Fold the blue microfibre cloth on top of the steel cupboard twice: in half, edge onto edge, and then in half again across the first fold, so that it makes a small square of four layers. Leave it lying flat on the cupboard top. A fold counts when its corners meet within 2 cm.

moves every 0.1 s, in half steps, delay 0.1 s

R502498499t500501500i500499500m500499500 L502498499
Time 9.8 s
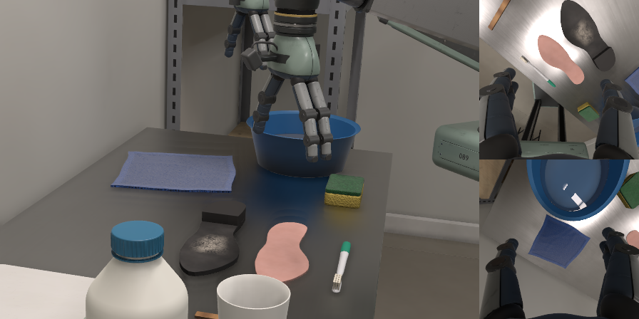C517 R506558611500600500553500415126t500425646i512574647m488574647e529506607 L520568498500600500447500585126t500575645i512426647m488426647e544514501

R492506486500506500500t500512500i500488500m500488500
R475520467500516500500
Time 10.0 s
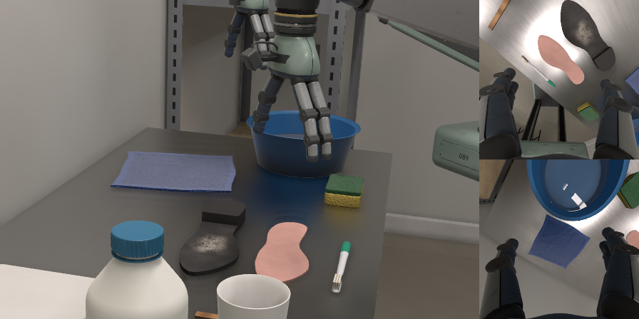C517 R506558611500600500553500415126t500426646i512572647m488572647e529506607 L520568498500600500447500585126t500575645i512426647m488426647e544514501

R455538441500528500500t500510499i500490499m500490499
R438552423500538500500t500507499i500490499m500490499
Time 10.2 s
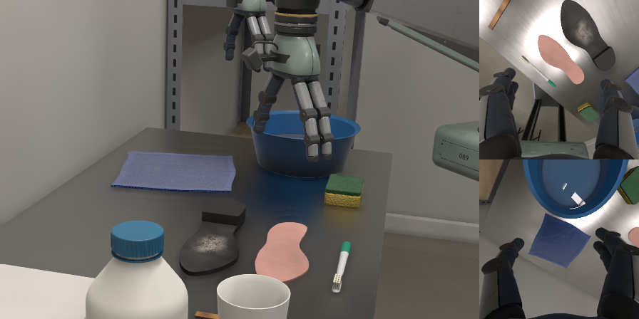C517 R504559608500600500549500413109t500436646i512562647m488562647e528507606 L520568498500600500447500585126t500575645i512426647m488426647e544514501

R427560408500544500500t500506500i500489500m500489500
R424566400500546500500t500506500i500488500m500488500
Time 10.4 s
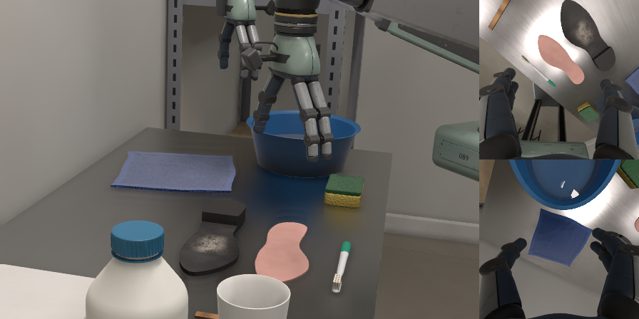C517 R499564602500600500540500408099t500440645i512556646m488556646e524510602 L520568498500600500447500585126t500575645i512426647m488426647e544514501

R421568399500548500500t500506500i500488500m500488500
R420568397501548502500t500507500i500488500m500488500
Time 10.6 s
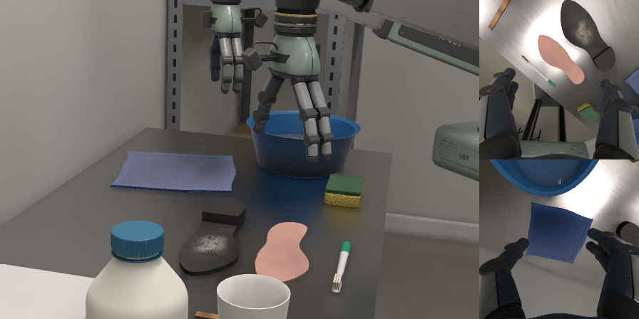C517 R493569595501600500528500404088t500444646i512549647m488549647e518514596 L520568498500600500447500585126t500575645i512426647m488426647e544514501

R425564404499546503500t500508500i500488500m500488500
R434556415499540503500t500509500i500488500m500488500
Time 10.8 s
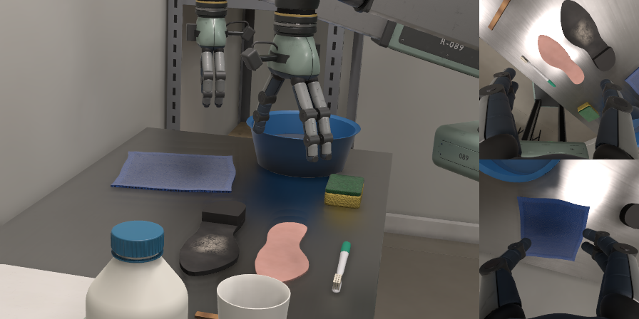C517 R485576585501600501512500401074t500449646i512540647m488540647e509521586 L520568498500600500447500585126t500575645i512426647m488426647e544514501

R453540438498530501500t500509500i500488500m500488500
R473522464500518500500t500509500i500488500m500488500
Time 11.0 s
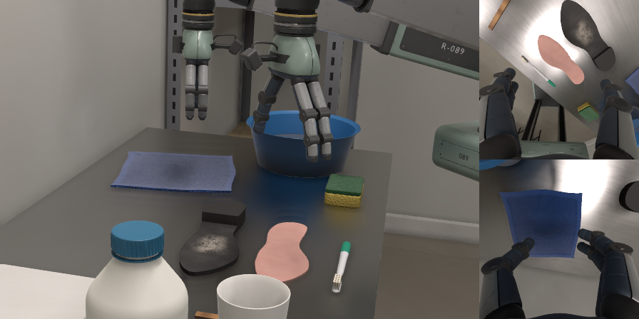C517 R481579580500600500504500400064t500454646i512535647m488535647e507523583 L520568498500600500447500585126t500575645i512426647m488426647e544514501

Rt500509500i500488500m500488500
R498502495t500512500i500489500m500489500
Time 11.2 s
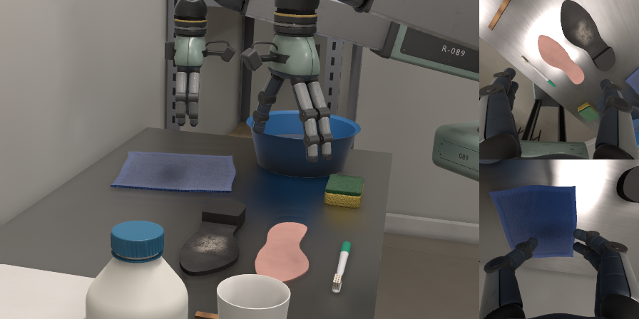C517 R479581577501600500499500400048t500460646i512526647m488526647e503525579 L520568498500600500447500585126t500575645i512426647m488426647e544514501

Rt500512500i500495500m500495500
Rt500512500i500496500m500496500
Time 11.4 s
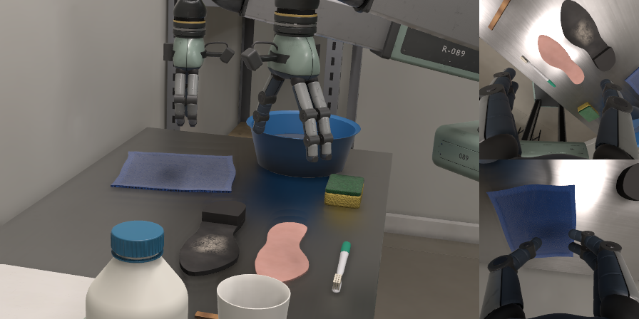C517 R479581577500600500499500400035t500468646i512521647m488521647e503525579 L520568498500600500447500585126t500575645i512426647m488426647e544514501

Rt500512500
Rt500503499i500496499m500496499
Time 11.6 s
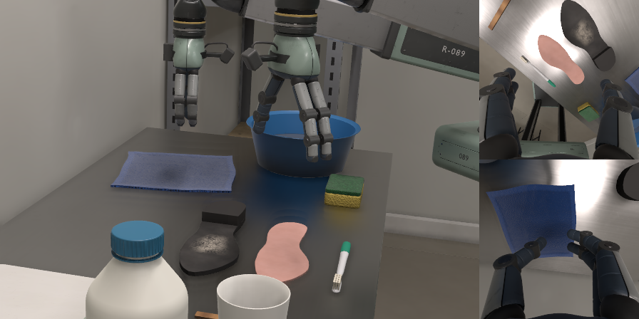C517 R479581577500600500499500400027t500475646i512519647m488519647e503525579 L520568498500600500447500585126t500575645i512426647m488426647e544514501

R502496499t500509496i500490497m500490497
R502494499t500504499i500497499m500497499
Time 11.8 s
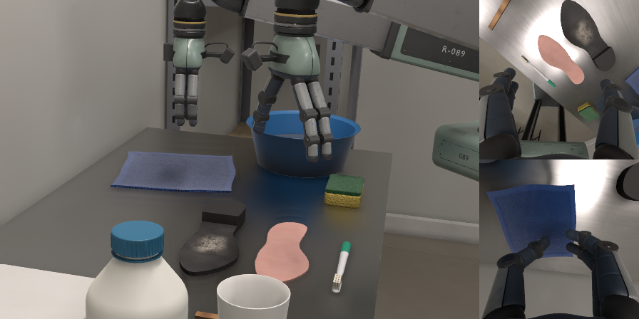C517 R479581577500600500499500400023t500477645i512517646m488517646e503525579 L520568498500600500447500585126t500575645i512426647m488426647e544514501

Rt500510498i500495499m500495499
Rt500500502i500505502m500505502
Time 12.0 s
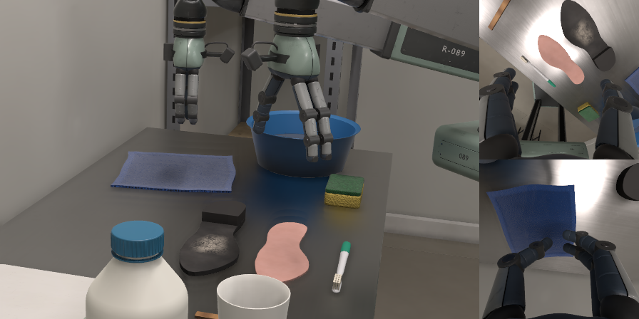C517 R479581577500600500499500400013t500483644i512513645m488513645e503525579 L520568498500600500447500585126t500575645i512426647m488426647e544514501

Rt500501500i500501500m500501500
Rt500496502i500505501m500505501
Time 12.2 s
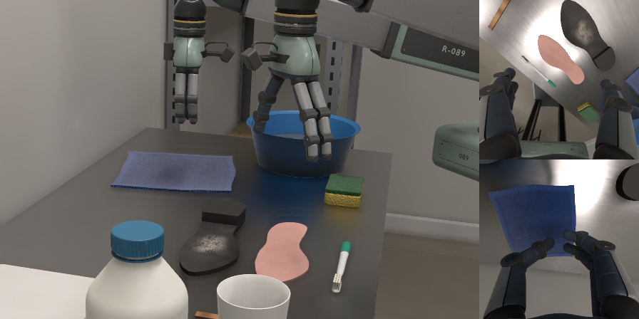C517 R479581577500600500499500400014t500484644i512515646m488515646e503525579 L520568498500600500447500585126t500575645i512426647m488426647e544514501

Ri500503501m500503501
Rt500498501
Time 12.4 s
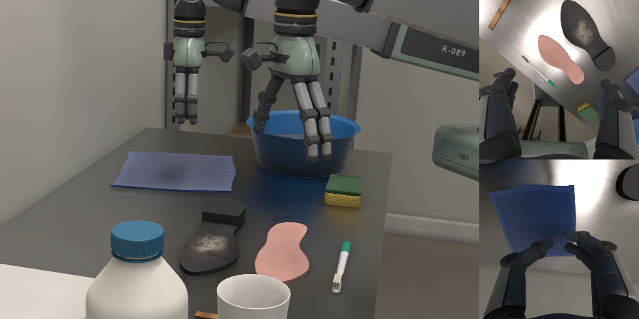C517 R479581577500600500499500400019t500481645i512518646m488518646e503525579 L520568498500600500447500585126t500575645i512426647m488426647e544514501

R501502497
R493522488
R483548477
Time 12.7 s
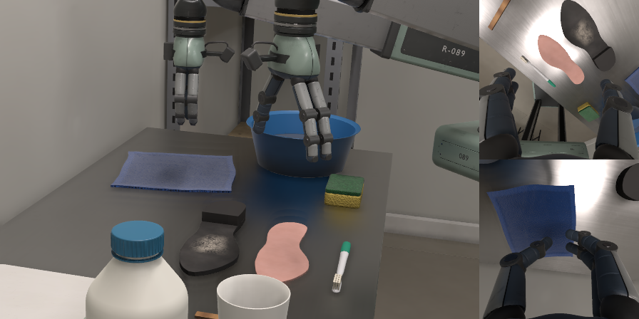C517 R479581577500600500499500400020t500481645i512518647m488518647e503525579 L520568498500600500447500585126t500575645i512426647m488426647e544514501

R473578464500498500500
R468598457500496500500
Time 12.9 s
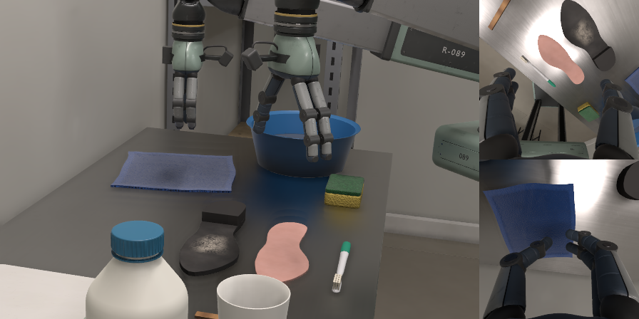C517 R477585575500600500499500400020t500481645i512518647m488518647e501530577 L520568498500600500447500585126t500575645i512426647m488426647e544514501

R472602462
R480590474
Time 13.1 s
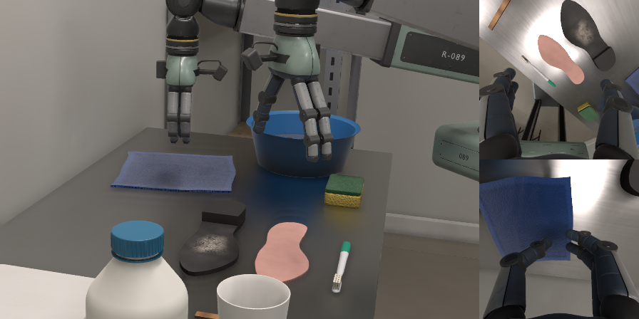C517 R475591573501600500499500400020t500481645i512518647m488518647e500533575 L520568498500600500447500585126t500575645i512426647m488426647e544514501

R490560487
hold
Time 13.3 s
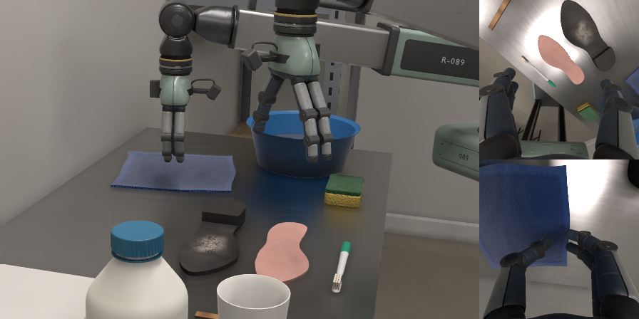C517 R473600570501600500500500400020t500481645i512518647m488518647e497542573 L520568498500600500447500585126t500575645i512426647m488426647e544514501

hold
hold
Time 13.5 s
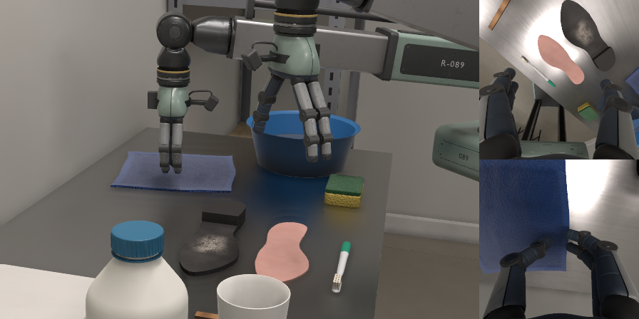C517 R473603569501600500500500400020t500481645i512518647m488518647e497544573 L520568498500600500447500585126t500575645i512426647m488426647e544514501

hold
R502500499
R502518499
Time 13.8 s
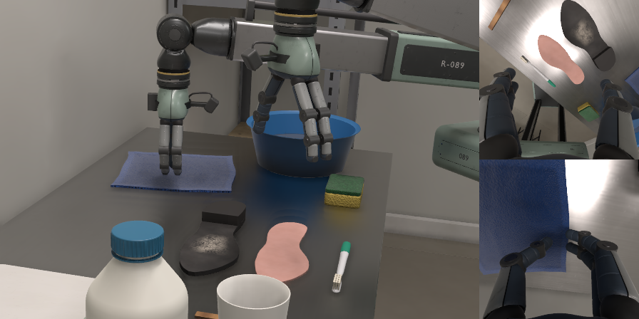C517 R473603569500600500500500400020t500481645i512518647m488518647e497544573 L520568498500600500447500585126t500575645i512426647m488426647e544514501

R502536499
R500546500
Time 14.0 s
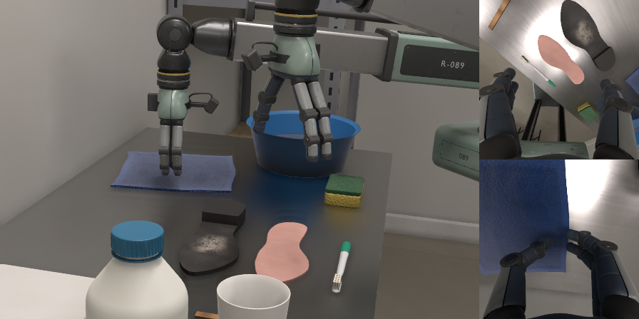C517 R473605569500600500500500400020t500481645i512518647m488518647e497546572 L520568498500600500447500585126t500575645i512426647m488426647e544514501

R500544500
R500530500
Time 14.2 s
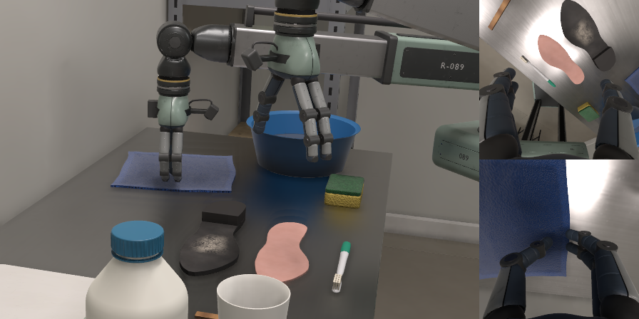C517 R473609569501600500500500400020t500481645i512518647m488518647e497549573 L520568498500600500447500585126t500575645i512426647m488426647e544514501

hold
hold
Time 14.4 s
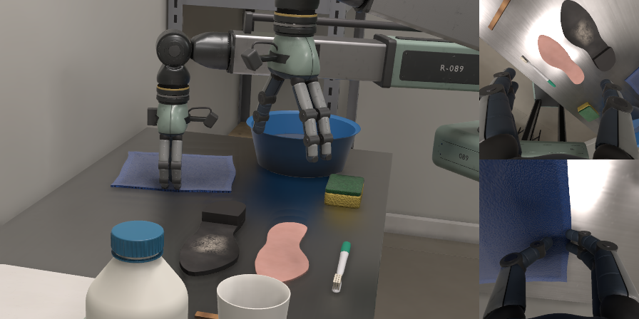C517 R473611569501600500500500400020t500481645i512518647m488518647e497550573 L520568498500600500447500585126t500575645i512426647m488426647e544514501

hold
hold
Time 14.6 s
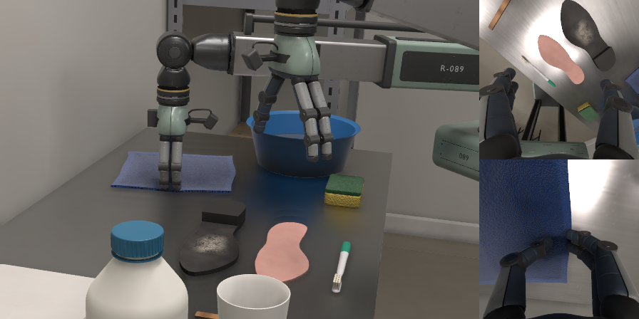C517 R473611569500600500500500400020t500481645i512518647m488518647e497550573 L520568498500600500447500585126t500575645i512426647m488426647e544514501

R500502480
R501502462
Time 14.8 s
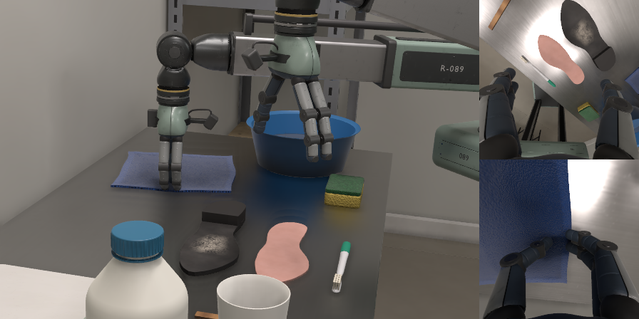C517 R473611569500600500500500400020t500481645i512518647m488518647e497550573 L520568498500600500447500585126t500575645i512426647m488426647e544514501

R502502445m500501500
R502502436i500501500
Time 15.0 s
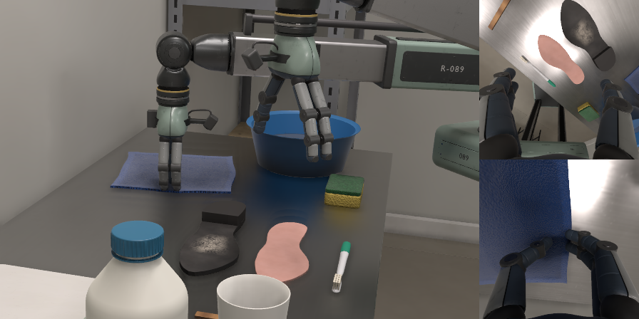C517 R473611567500600500500500400019t500481645i512517646m488517646e497550569 L520568498500600500447500585126t500575645i512426647m488426647e544514501

R502502436
R501502438499500503500
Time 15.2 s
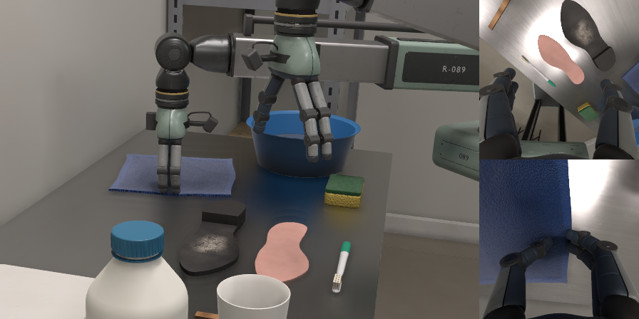C517 R473611562500600500500500400019t500481645i512517646m488517646e497550565 L520568498500600500447500585126t500575645i512426647m488426647e544514501

R501502454
Ri500502501m500502501
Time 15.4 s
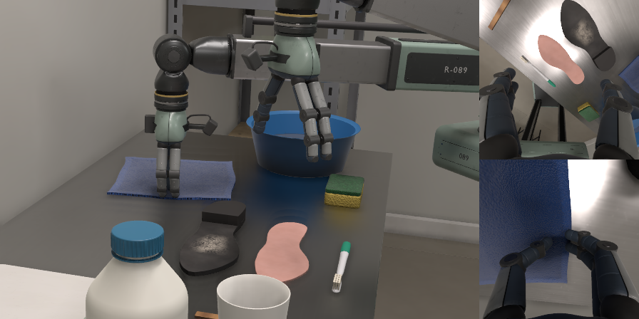C517 R473611558500600500500500400019t500481645i512517646m488517646e497550563 L520568498500600500447500585126t500575645i512426647m488426647e544514501

hold
hold
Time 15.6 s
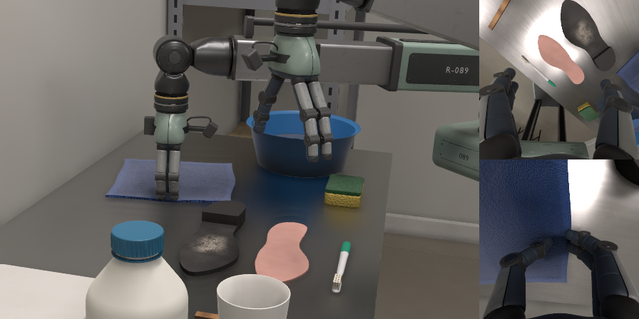C517 R473611555499600500500500400019t500481645i512517646m488517646e498550560 L520568498500600500447500585126t500575645i512426647m488426647e544514501

Ri500502501
hold
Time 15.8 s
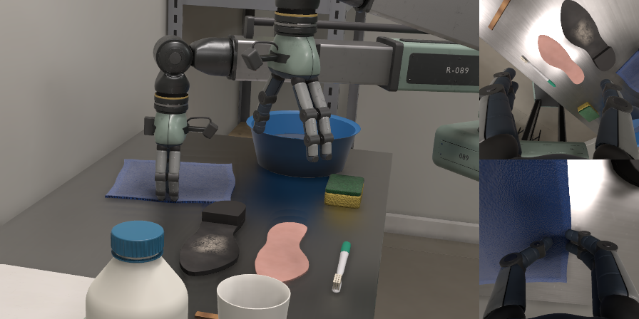C517 R473611555499600500500500400020t500481645i512518646m488518646e498550560 L520568498500600500447500585126t500575645i512426647m488426647e544514501

Rt500505500i500496500m500496500
R502502504
R501502508t500505500i500495500m500495500
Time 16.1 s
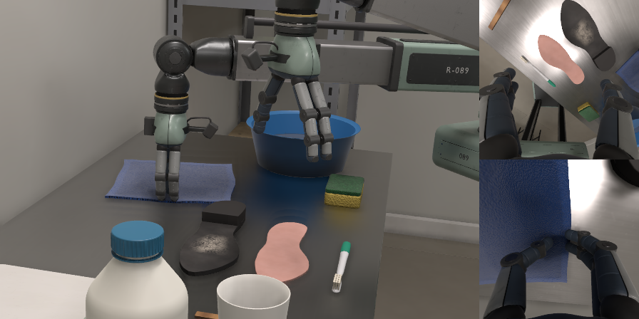C517 R473611555499600500500500400016t500483645i512516646m488516647e498550560 L520568498500600500447500585126t500575645i512426647m488426647e544514501

R501502513t500505500i500496500m500495500
R501502513501500497500t500504500i500496500m500495500
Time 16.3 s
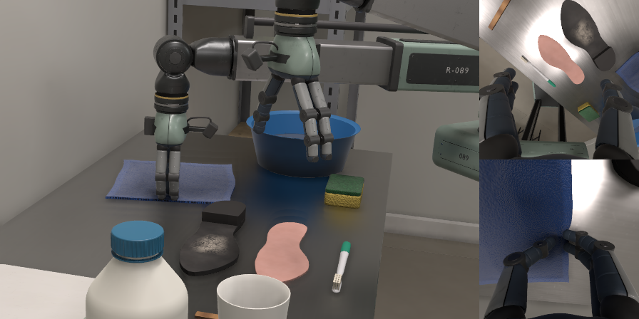C517 R473611556499600500500500400008t500487645i512513646m488513646e498550561 L520568498500600500447500585126t500575645i512426647m488426647e544514501

R501502513t500504500i500496500m500495500
R501502513t500504500i500496500m500496500
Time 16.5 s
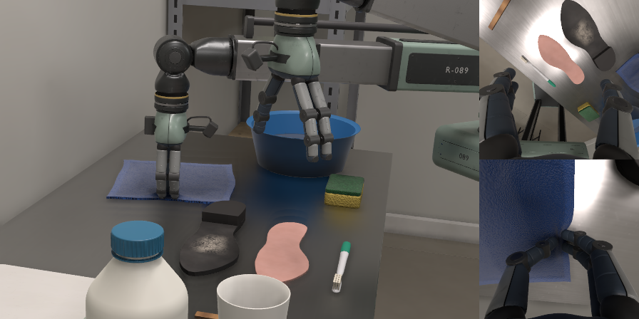C517 R473611557500600500500500400003t500490645i512510646m488510646e497550562 L520568498500600500447500585126t500575645i512426647m488426647e544514501

Rt500504500i500496500m500496500
Rt500504500i500496500m500495500
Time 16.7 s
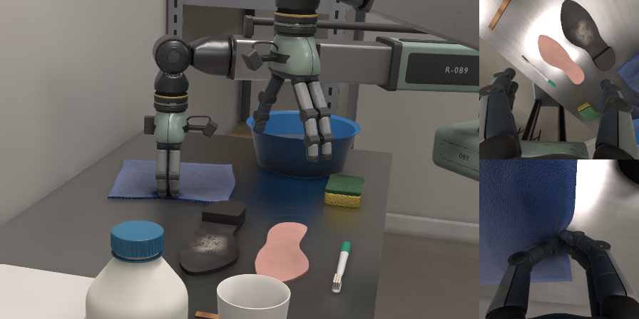C517 R473611557500600500500500400000t500492645i512509646m488508646e497550562 L520568498500600500447500585126t500575645i512426647m488426647e544514501

Rt500504500i500495500
Rt500503500i500495500m500494500
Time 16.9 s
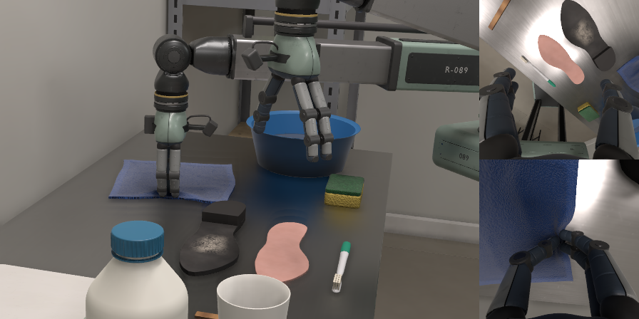C517 R473611558500600500500500400000t500492646i512508647m488508647e497550563 L520568498500600500447500585126t500575645i512426647m488426647e544514501

Rt500505498i500496498m500496498
Rt500514493i500489495m500488495
Rt500523487i500483491m500482491
Rt500525485i500480490m500480489
